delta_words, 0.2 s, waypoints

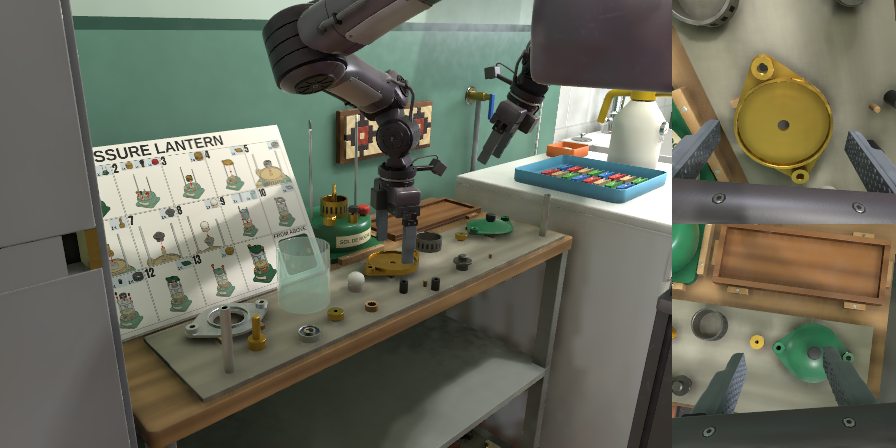R 328 239 1125, -34 91 25, 60 0 80, 67. L 110 377 951, 0 100 0, 31 0 -95, 110. Base. Camera 433, 0 33 94, 100 0 0

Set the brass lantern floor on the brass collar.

R right 0 L down 16 tipaway 0 B500500500
